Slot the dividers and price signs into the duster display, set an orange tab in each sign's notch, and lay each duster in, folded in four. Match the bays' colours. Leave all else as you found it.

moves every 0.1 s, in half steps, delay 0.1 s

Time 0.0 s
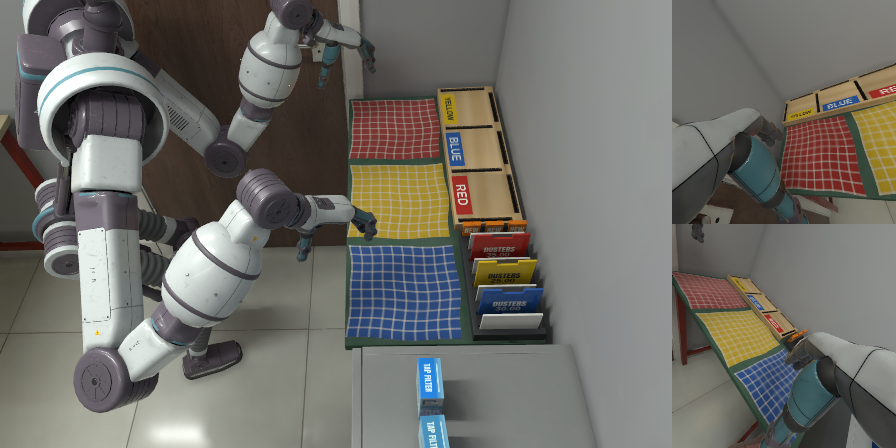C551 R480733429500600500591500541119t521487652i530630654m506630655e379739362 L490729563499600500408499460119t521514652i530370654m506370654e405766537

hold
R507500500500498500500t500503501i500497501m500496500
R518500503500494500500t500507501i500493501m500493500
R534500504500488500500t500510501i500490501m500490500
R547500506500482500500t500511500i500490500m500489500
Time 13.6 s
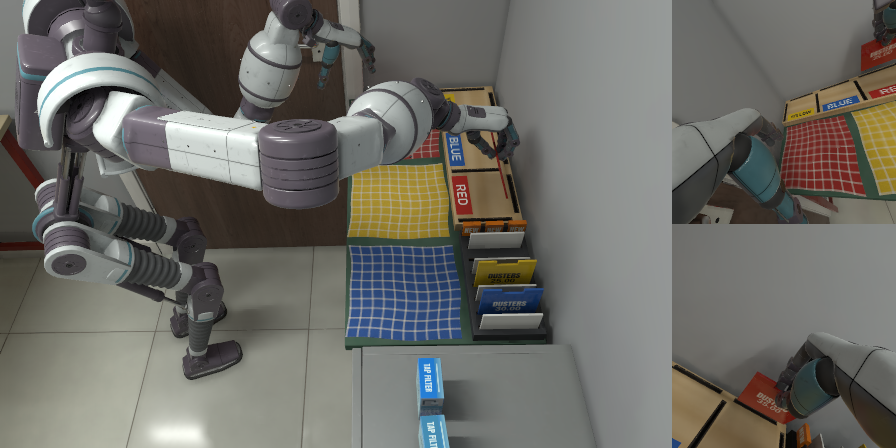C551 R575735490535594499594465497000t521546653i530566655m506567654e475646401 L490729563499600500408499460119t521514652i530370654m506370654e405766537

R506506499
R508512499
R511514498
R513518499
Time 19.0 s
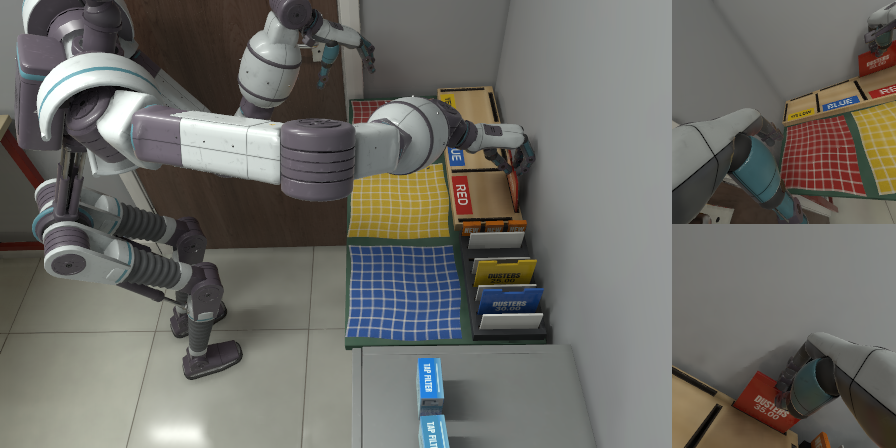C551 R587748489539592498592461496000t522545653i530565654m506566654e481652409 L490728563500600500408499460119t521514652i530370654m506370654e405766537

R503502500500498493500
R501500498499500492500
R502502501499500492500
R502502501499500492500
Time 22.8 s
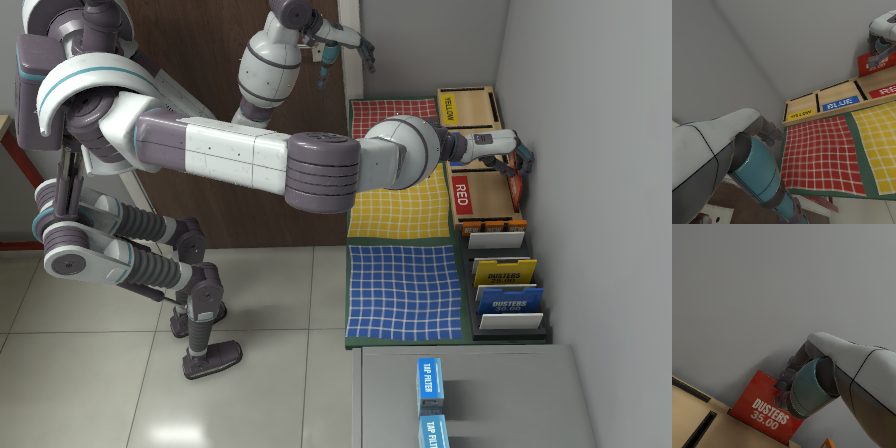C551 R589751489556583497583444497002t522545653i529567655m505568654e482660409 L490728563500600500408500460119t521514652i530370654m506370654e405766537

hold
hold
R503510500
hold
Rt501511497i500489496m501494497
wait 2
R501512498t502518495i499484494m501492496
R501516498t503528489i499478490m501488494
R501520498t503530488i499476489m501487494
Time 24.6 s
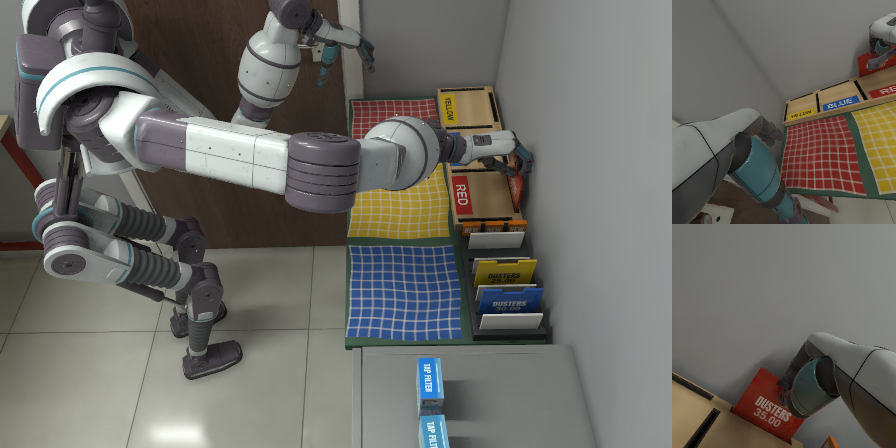C551 R588752489556583497583444497000t520550651i525570655m506570655e483661410 L490728563500600500408500460119t521514652i530370654m506370654e405766537

R505522496
R504524498
Rt504525489m502484492
Rt504526489i499474489m502486493
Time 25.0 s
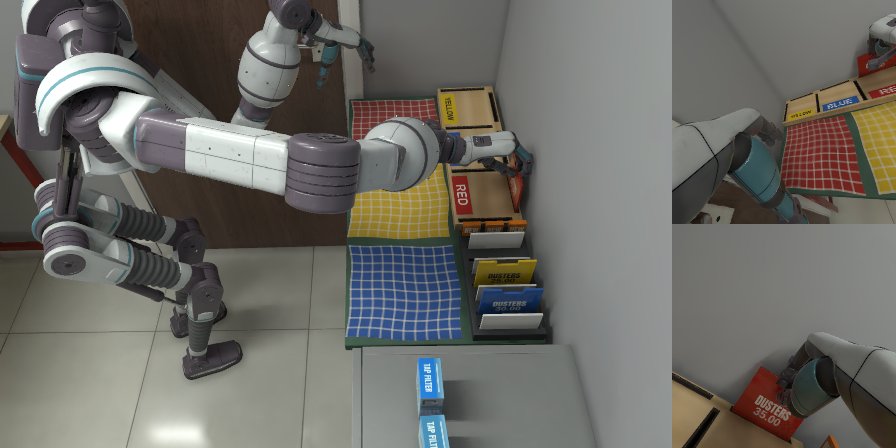C551 R588752489556583498583444497000t521551651i529570656m505571656e483661410 L490728563500600500408500460119t521514652i530370654m506370654e405766537

hold
hold
hold
R504512501t503521492i495478491m501488495
R504516501t501508497i497492497m500495498
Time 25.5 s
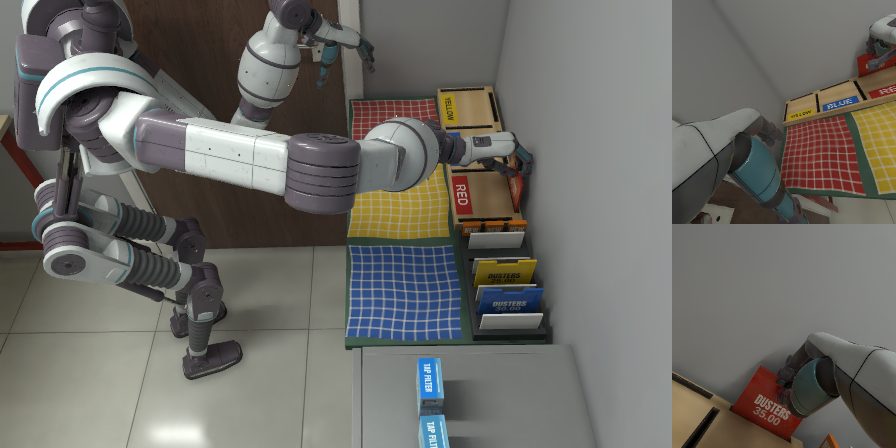C551 R588752489556583497583444496000t522552651i534570656m506571656e483661410 L490728563500600500408500460119t521514652i530370654m506370654e405766537

Rt501500500i501500500m499500500
R504514498t501499500i503500500m500501500
R506512499t501498500i501500499
R506508499i500500499m500501499
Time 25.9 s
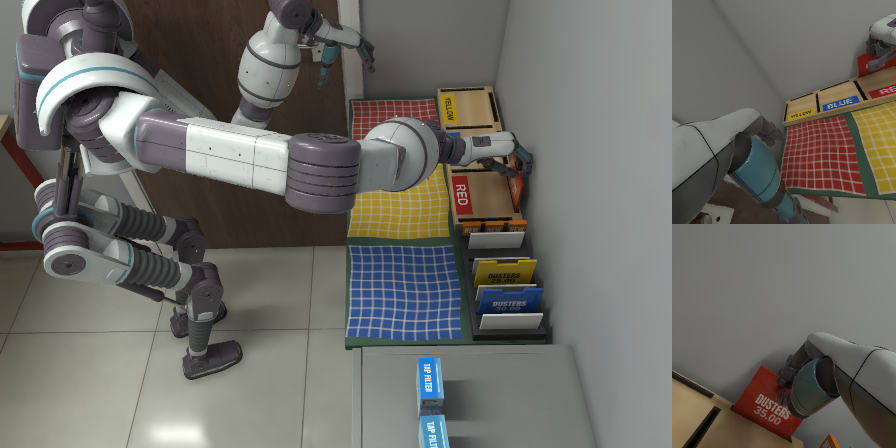C551 R588753489556583497583444497002t521550651i534573657m505573656e483661410 L490728563500600500408500460119t521514652i530370654m506370654e405766537

Rt500498500i500502500m500503500
Rt501497500i501503500m500505500
Rm500506500
Ri500501500
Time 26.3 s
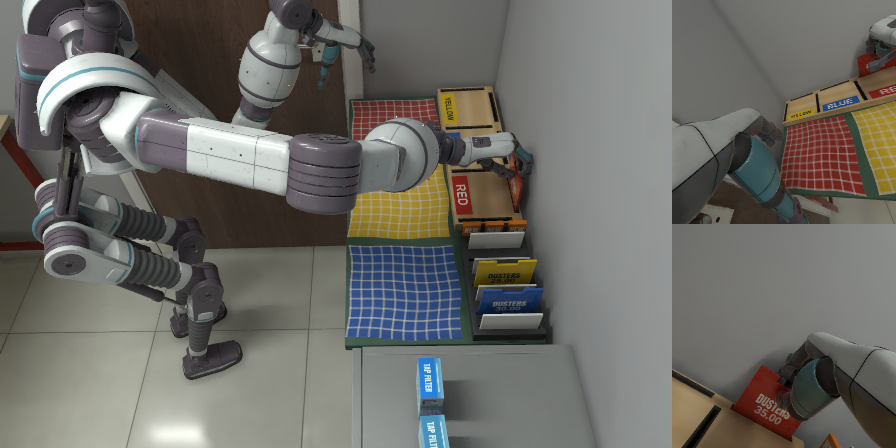C551 R588753489556583497583444497006t521547651i534575656m506572655e483661410 L490728563500600500408500460119t521514652i530370654m506370654e405766537

R506502499m500507501
R503494500501498498500m500507502
R501484498m500508503
R501476498501498498500m500508503
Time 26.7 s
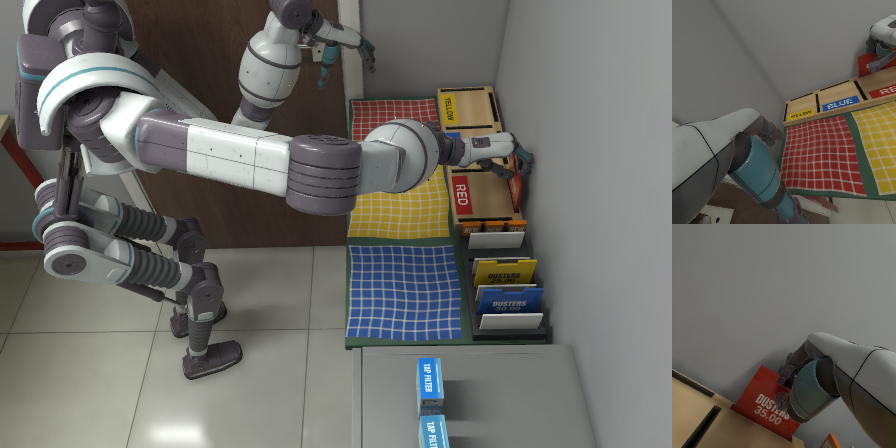C551 R588753489557582498582443497008t522546651i534576656m506573654e483661409 L490728563499600500408499460119t521514652i530370654m506370654e405766537

R501472498t499496502i496498498m500503501
R503472500m500501500
R503474500i497499499
R503476500
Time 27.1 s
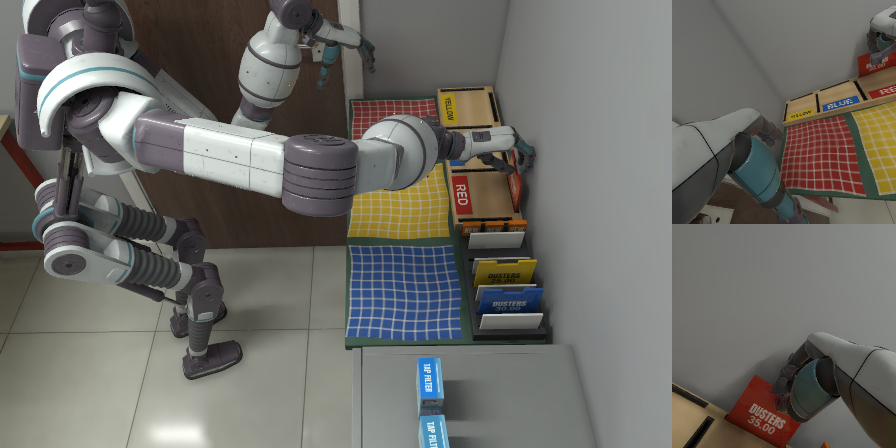C551 R588747489557582498582443497011t521542653i530574654m506573654e481659407 L490728563500600500408499460119t521514652i530370654m506370654e405766537

R500476500
R500484500m500502501
hold
Rm499502501
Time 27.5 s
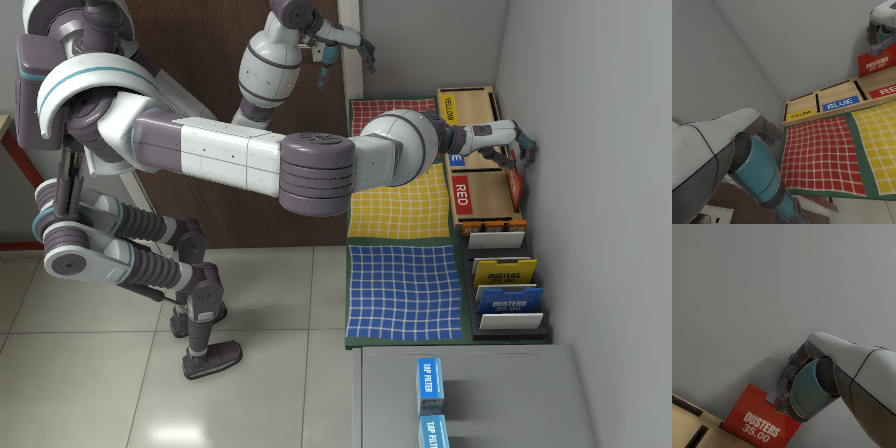C551 R588743489557582498582443497012t521542653i530574655m506573654e480657406 L490728563500600500408499460119t521514652i530370654m506370654e405766537

Rm499502501
R501500498t500498500i500502500m499504501
R493494495499498502500t500495500i500506500m500509501
R487488491499498504500t500493500i500507500m500512501
R476478485500496507500m500511501
R469472481499492512500
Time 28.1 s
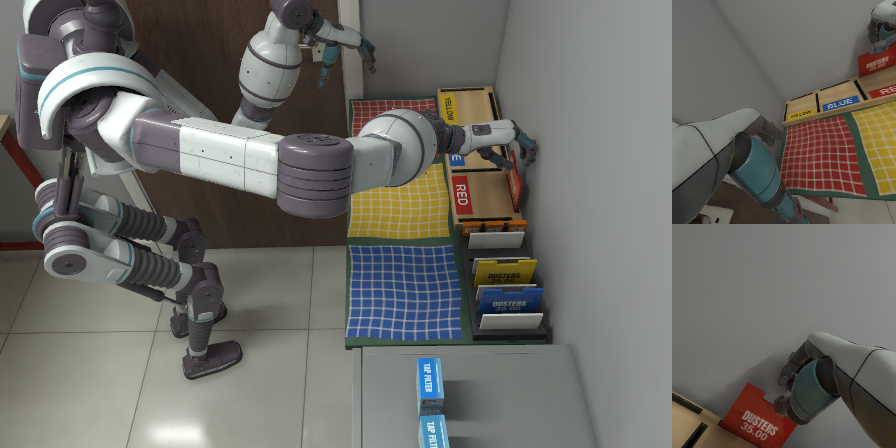C551 R587742488556583499583444498022t521538653i530579655m505580655e479656404 L490729563499600500408499460119t521514652i530370654m506370654e405766537

R468474472498488513500m500500499
R472476468498482513500m500496499
R478484462498478513500
R484490457496476512500m500497500
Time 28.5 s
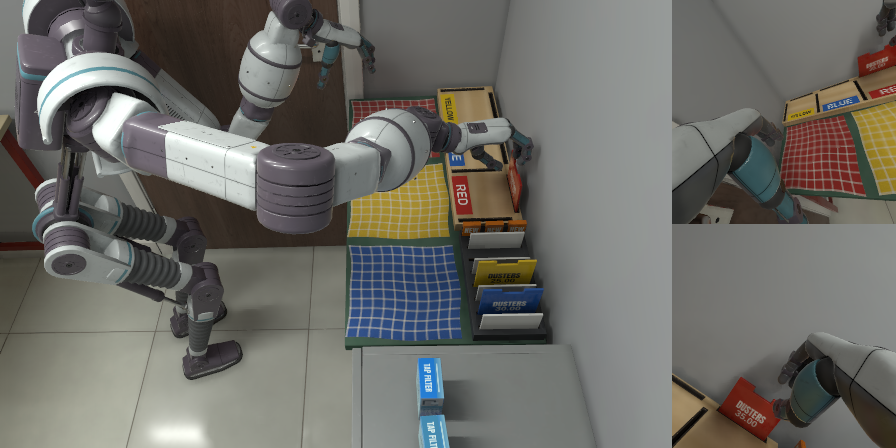C551 R580737483549587502587451507028t521535653i530581655m505585655e472652393 L490729563499600500408499460119t521514652i530370654m506370654e405766537

R487494456496474512500
R486494458496472512500
R486494458496472512500
R486492458496474512500
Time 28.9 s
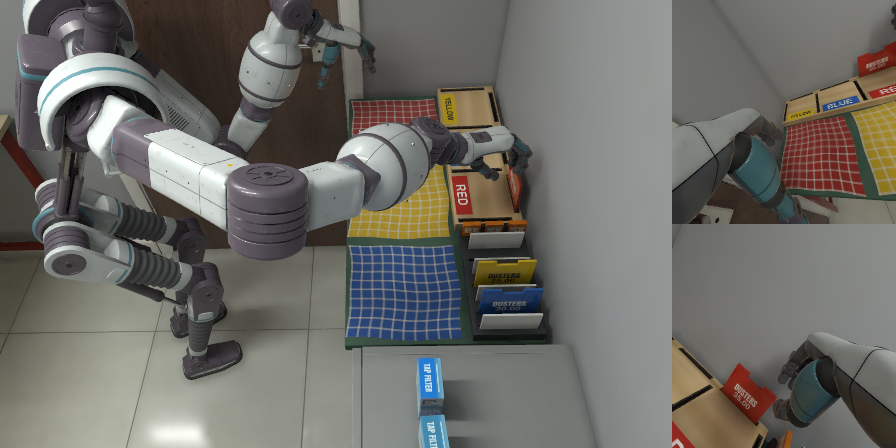C551 R576735474540591507588459525027t521535653i530581655m505582655e462651382 L490729563499600500408499460119t521514652i530370654m506370654e405766537

R487492459496474512500
R489494460496474512500
R489496460495474514500
R489494460495474514500
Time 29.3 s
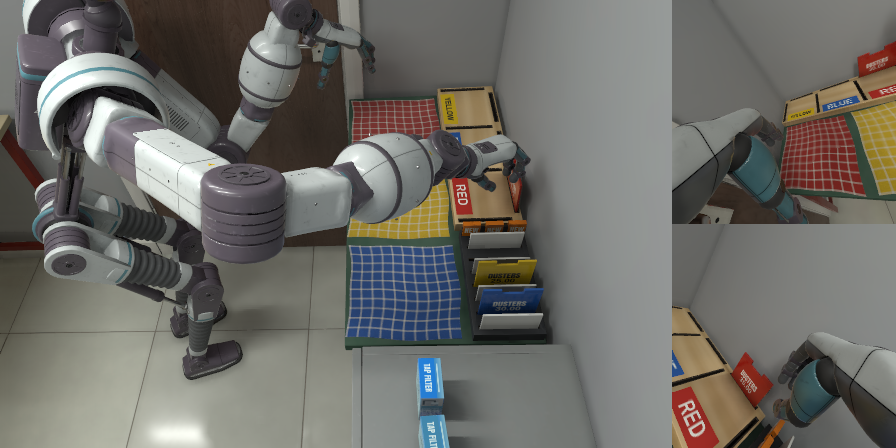C551 R573734466531594512584467543026t521535653i530581655m505582655e456643379 L490728563500600500408499460119t521514652i530370654m506370654e405766537

R490488459495476511500
R492488460495478511500
R493492458495478511500
R495496459493476510500
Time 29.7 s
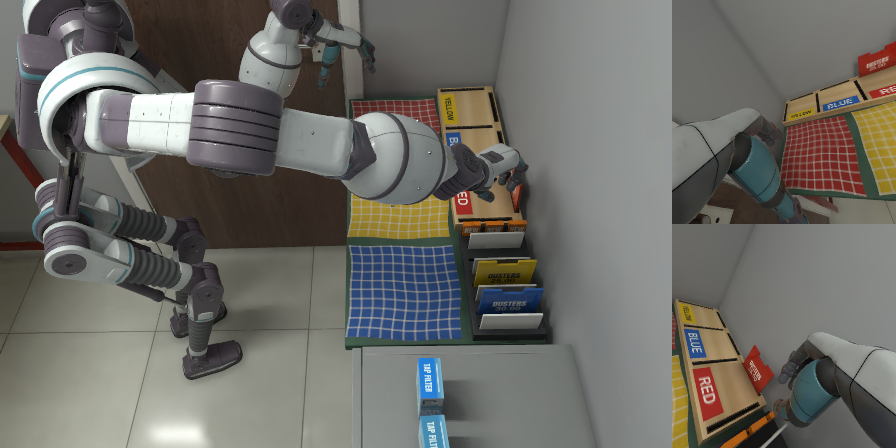C551 R570732458522597514576474559026t521535653i530581655m505582655e458617395 L490729563499600500408499460119t521514652i530370654m506370654e405766537

R497502459493474510500
R502504460491472509500e525494545
R503508461491472506500e522514518
R505508462491472506500e519524504
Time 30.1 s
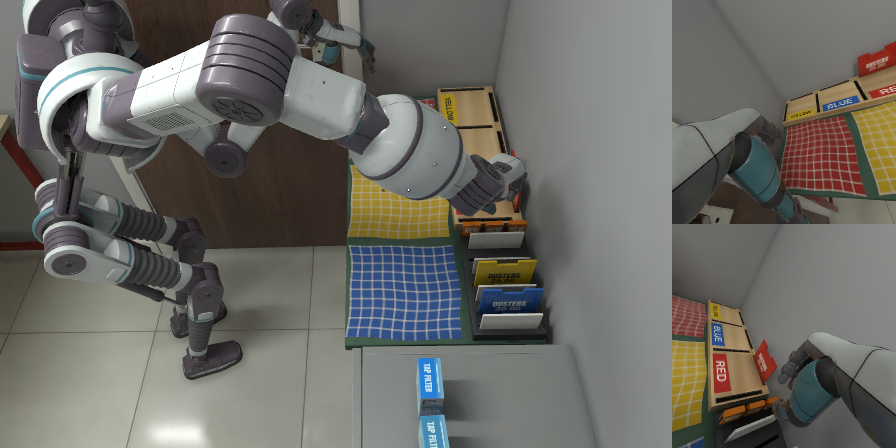C551 R569732449514598513565481574026t521535653i530581655m505582655e463610409 L490729563500600500408499460119t521514652i530370654m506370654e405766537

R505508462491472506500
R505506462492472504500
R504508463492474504500
R504508463492474504500
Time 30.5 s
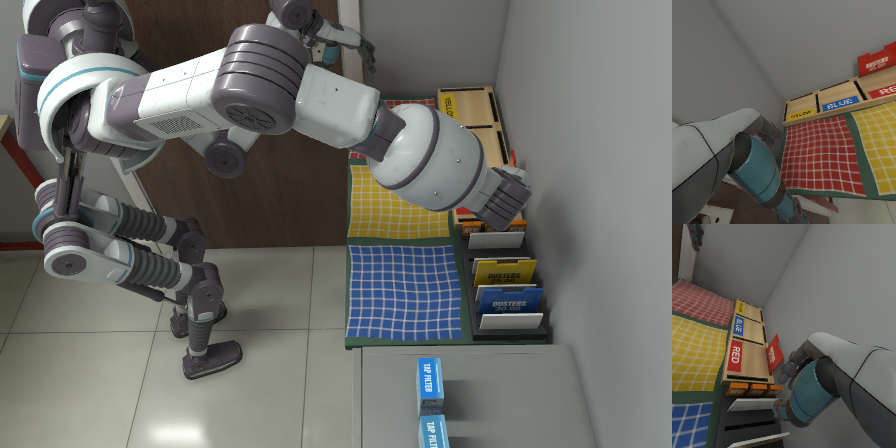C551 R569733440508599510548487587026t521535653i530581655m505582655e467615410 L490728563500600500408499460119t521514652i530370654m506370654e405766537

R504506463492472504500
R505506462494472505500
R507508463494474505500
R505508462492474504500
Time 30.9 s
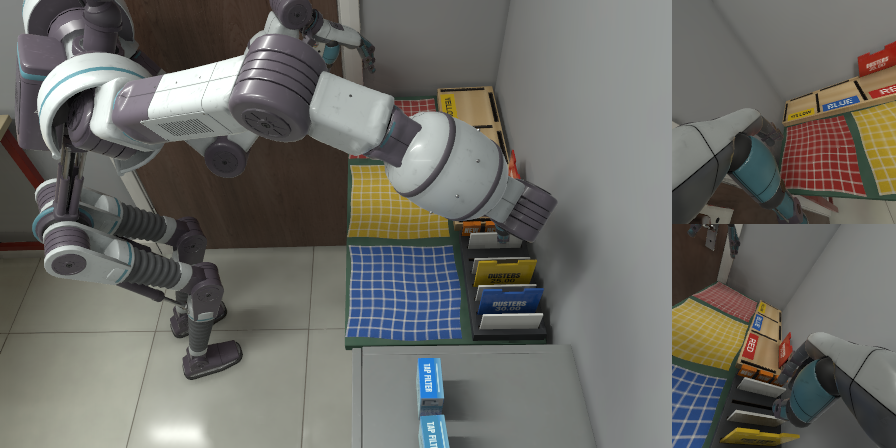C551 R570734432504600506529493595026t521535653i530581655m505582655e472621412 L490728563500600500408499460119t521514652i530370654m506370654e405766537

R504508463492474504500
R504510466493474503500
R504524473494480501500
R503540482496486502500
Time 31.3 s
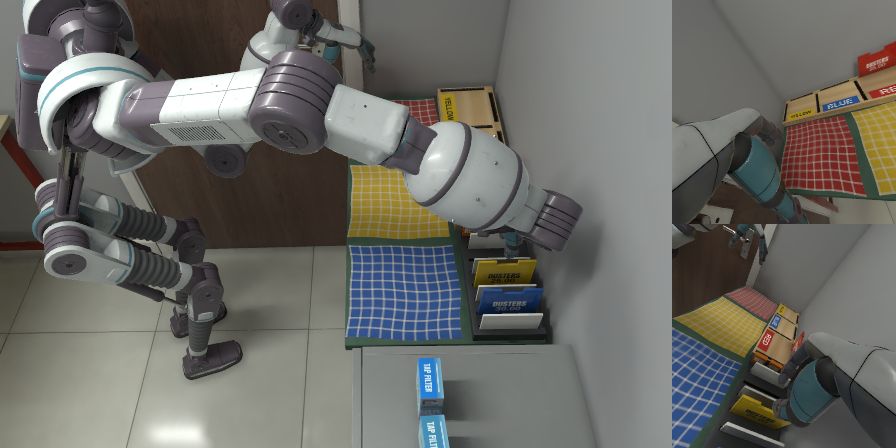C551 R571736424501600502510498599026t521535653i530581655m505582655e476629414 L490728563500600500408499460119t521514652i530370654m506370654e405766537

R501550491
R501554498
R500546500
R500532500
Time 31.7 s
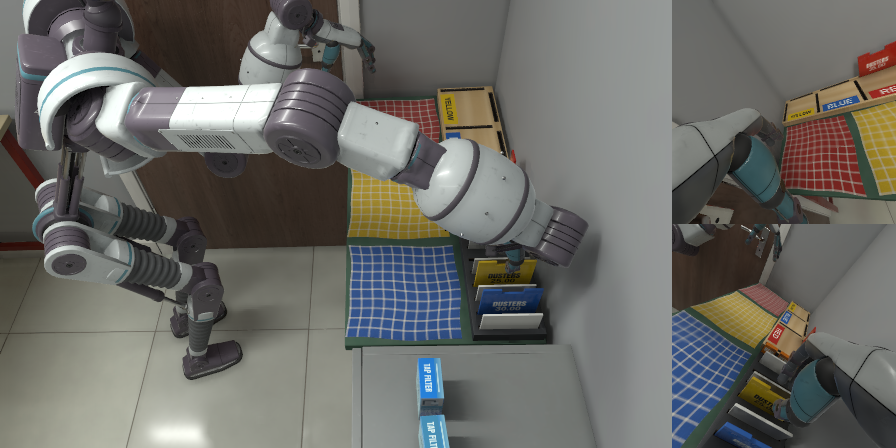C551 R571746422500600500504500600026t521535653i530581655m505582655e480638415 L491729563499600500408499460119t521514652i530370654m506370654e405766537

R500516500
hold
R500500500
hold
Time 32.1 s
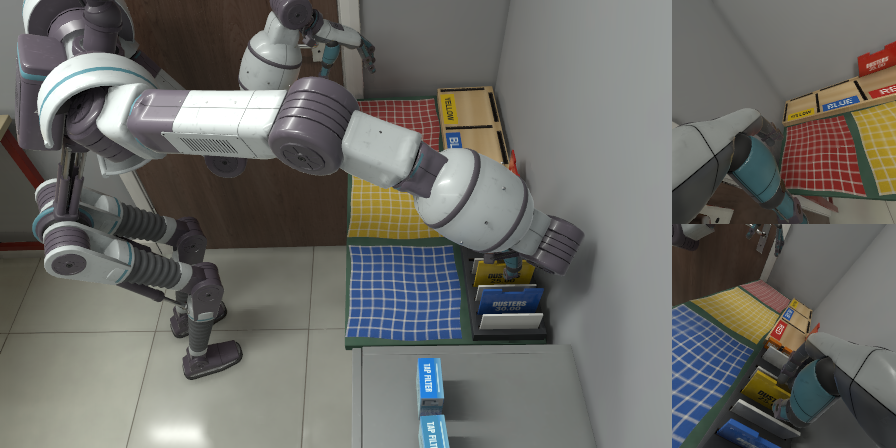C551 R571751422500600500504500600026t521535653i530581655m505582655e481641415 L490729563499600500408499460119t521514652i530370654m506370654e405766537

Ri500499500m500499500
Rt500503500i500496500m500495500
Rt500504500i500495500
Ri500495500m500495500
Rt500504500i500495500m500495500
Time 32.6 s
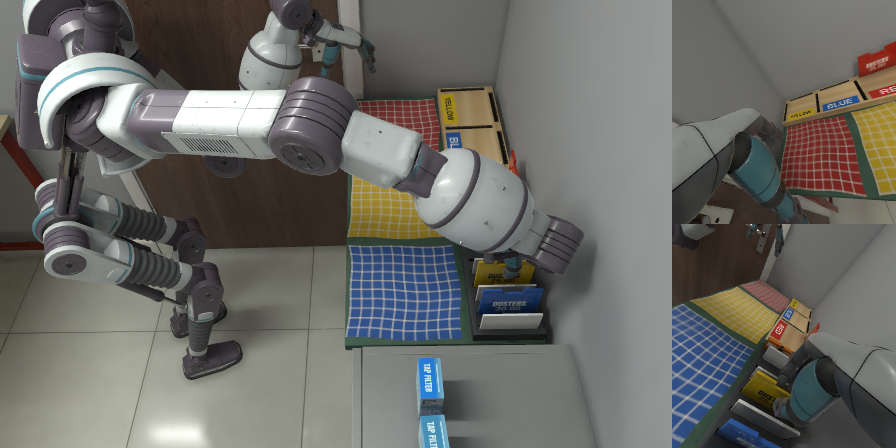C551 R571751422500600500504500600019t521537653i530577655m505577655e481641415 L490729563499600500408499460119t521514652i530370654m506370654e405766537

Rt500503500i500495500m500495500
Rt500504500i500494500m500494500
Rt500504500i500494500m500494500
Ri500494500m500494500
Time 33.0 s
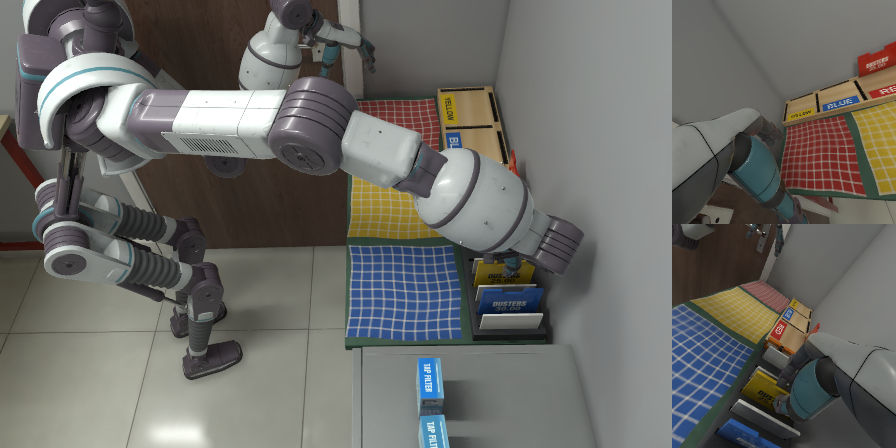C551 R571751422500600500504500600009t521541653i530571655m505571655e481641415 L490729563499600500408499460119t521514652i530370654m506370654e405766537

Rt500504501i500494500m500495500
Rt500504500
Rt500504499i500497499m501498499
Rt501510496i499494497m501497498
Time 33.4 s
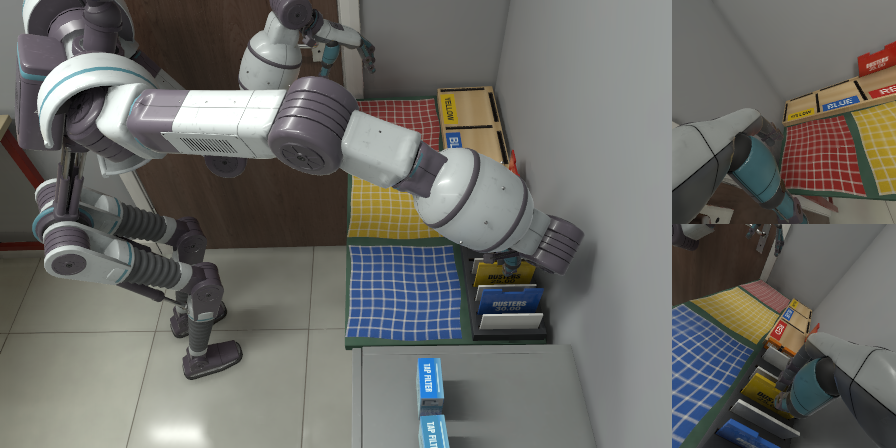C551 R571750422500600500504500600002t521544654i530566656m505566655e481641415 L490729563499600500408499460119t521514652i530370654m506370654e405766537

Rt502516494i499490495m501495497
Rm500495497
Rt502516495i500489496m500493497
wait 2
Rm501494497
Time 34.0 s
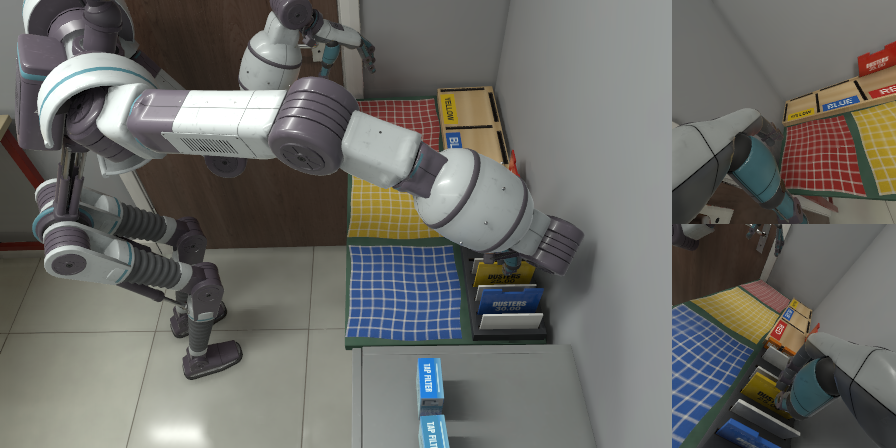C551 R571751422500600500504500600000t522545653i530565655m506565655e481641415 L490729563499600500408499460119t521514652i530370654m506370654e405766537

hold
R500496500
R500492500
R500488500
R500488500
R500488500
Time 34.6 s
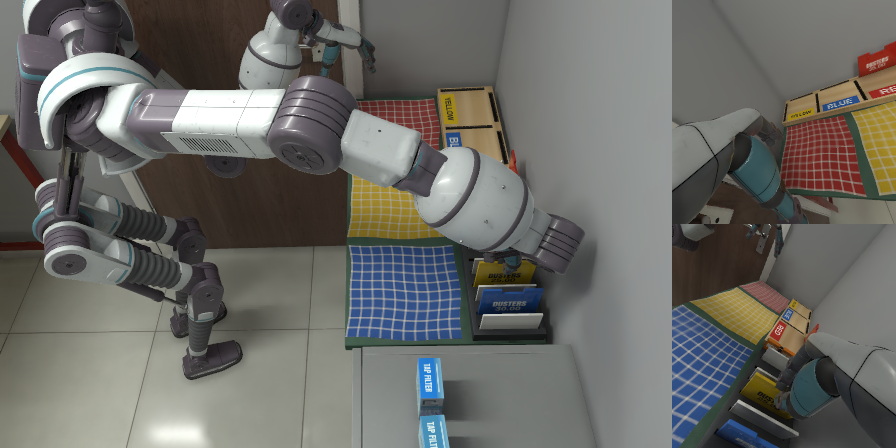C551 R571749422500600500504500600000t522545653i530565655m506565655e481640415 L490729563499600500408499460119t521514652i530370654m506370654e405766537

R500488500
R500486500500498500500
R498486499
R498488499
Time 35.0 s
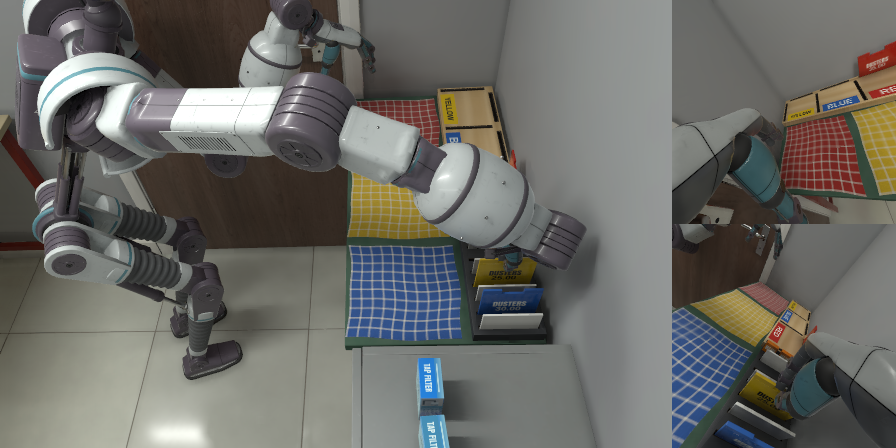C551 R571747422500600500503500600000t522545653i530565655m506565655e480638415 L490729563499600500408499460119t521514652i530370654m506370654e405766537

R500488500
R500488500
hold
hold
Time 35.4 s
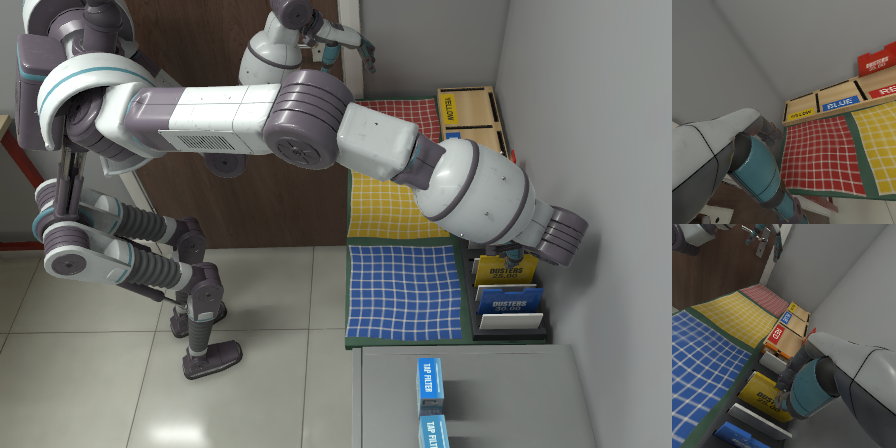C551 R571744422500600500503500600000t522545653i530565655m506565655e480637414 L490729563499600500408499460119t521514652i530370654m506370654e405766537

hold
hold
R499488502
R497476500
R494462501e491470506
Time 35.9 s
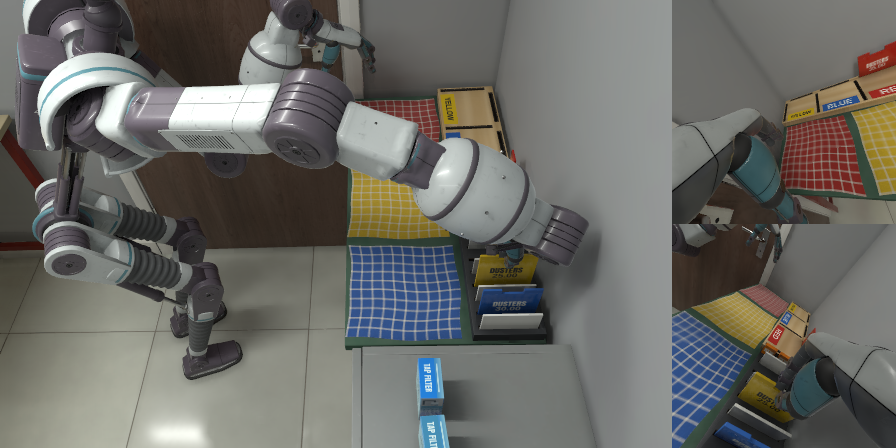C551 R571743422500600500503500600000t522545653i530565655m506565655e479636414 L491729563499600500408499460119t521514652i530370654m506370654e405766537

R492452501
R489440502499502502500
R486438502e469460475
R478446504500506500500e462454468
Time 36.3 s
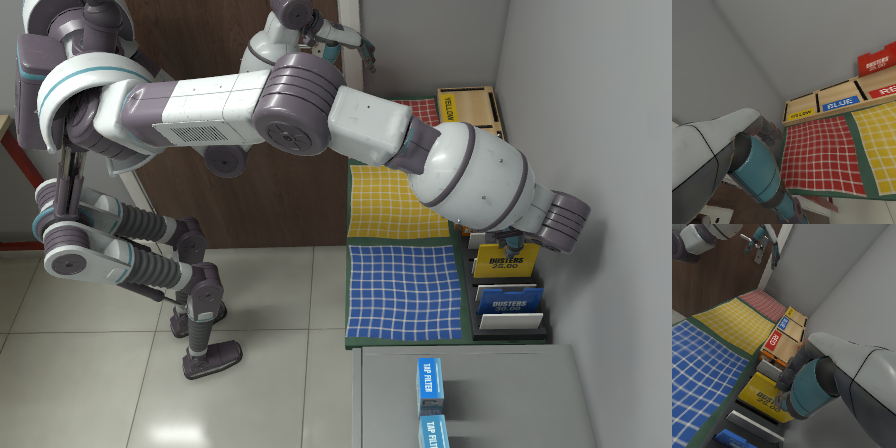C551 R569733422500600500504500600000t522545653i530565655m506565655e476629415 L490729563499600500408499460119t521514652i530370654m506370654e405766537

R469458505503512500500
R457472512503520500500
R448486515503524500500
R442490516503526500500
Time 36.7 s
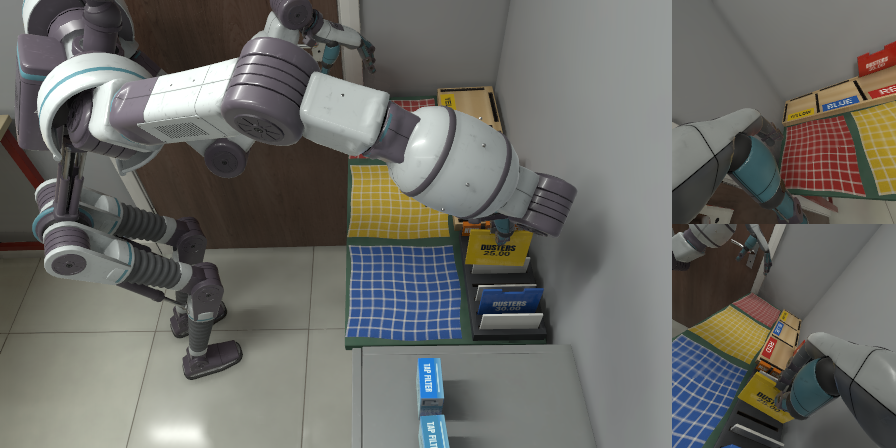C551 R563724423501600501512499599000t522545653i530565655m506565655e467617408 L490729562499600500408499460119t521514652i530370654m506370654e405766537

R442492513504526498500
R442492513504526498500
R442494516504526501500
R442492516504526501500
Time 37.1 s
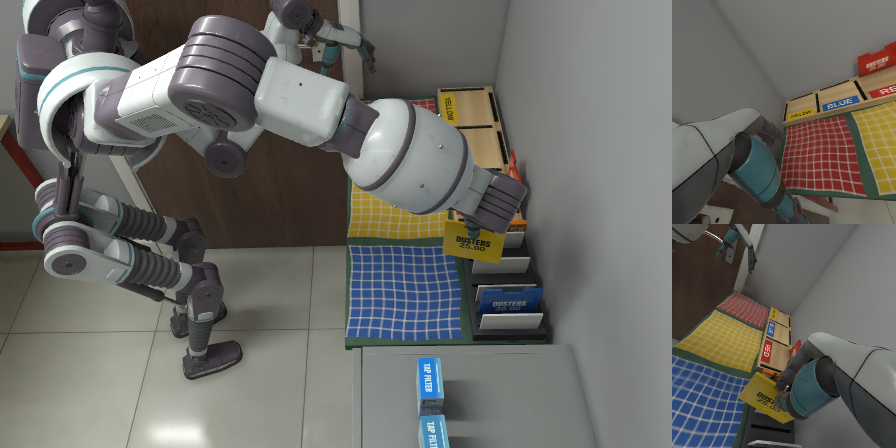C551 R551723427502600503532497595000t522545653i530565655m506565655e454605402 L490729563499600500408499460119t521514652i530370654m506370654e405766537

R444492517504526498500
R442492516504526498500
R444492514503524500500
R449494513503522500500
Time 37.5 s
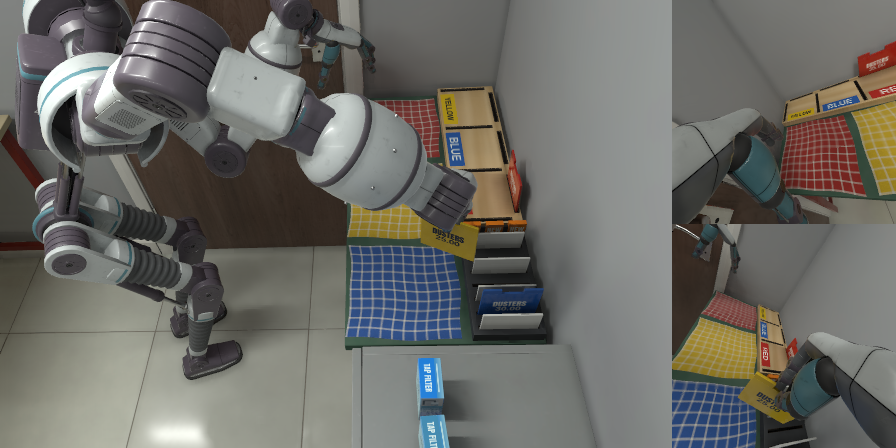C551 R538721430504600505550494586000t522545653i530565655m506565655e441596397 L490729563499600500408499460119t521514652i530370654m506370654e405766537

R455494512503520500500
R467496508503516500500
R478498507502510501500
R488500504
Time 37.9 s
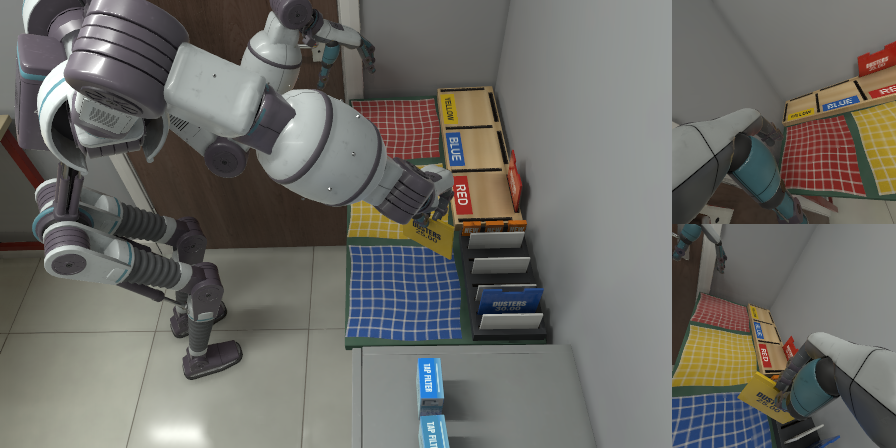C551 R529720433506600506562492578000t522545653i530565655m506565655e431591394 L490729563499600500408499460119t521514652i530370654m506370654e405766537

hold
R500500500500500500500
hold
hold
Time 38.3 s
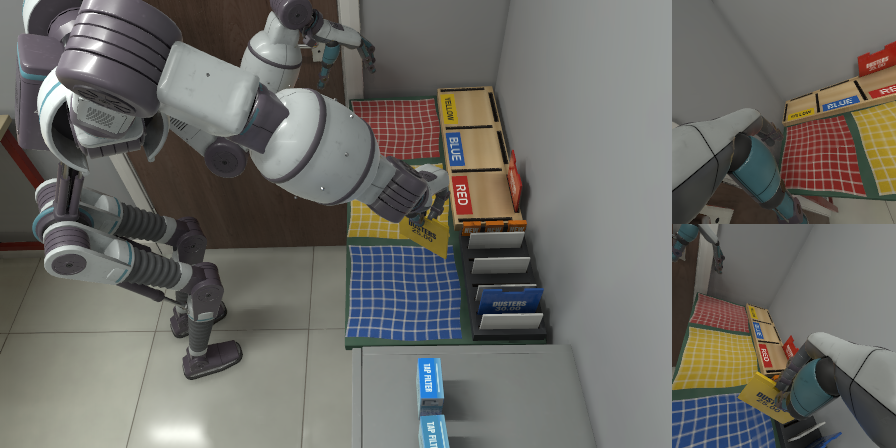C551 R527720433505600506564492576000t522545653i530565655m506565655e430591394 L490729563499600500408499460119t521514652i530370654m506370654e405766537

R502500501
R504502501500502500500t502517494i499490496m500495498
R508504503500506500500
R514508505501508498500
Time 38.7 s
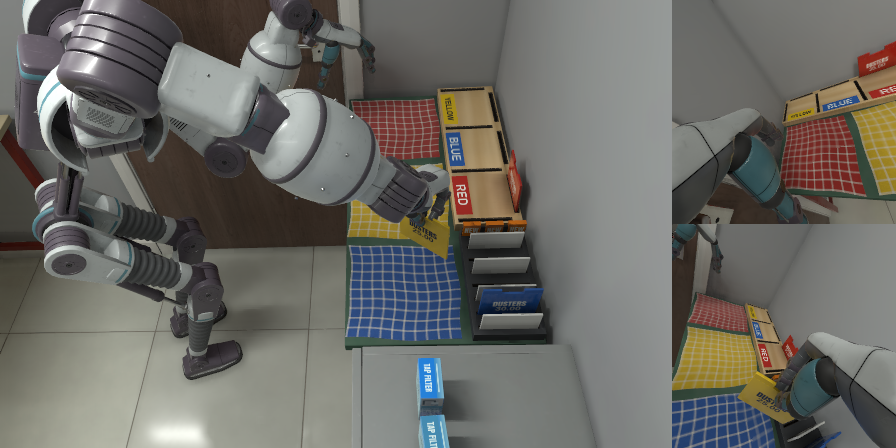C551 R528720433505600506565492576000t522545653i530565655m506566655e430591394 L490729563499600500408499460119t521514652i530370654m506370654e405766537

R517510507501510498500
R520510509501512498500
R525510513501514498500
R526512516501516498500
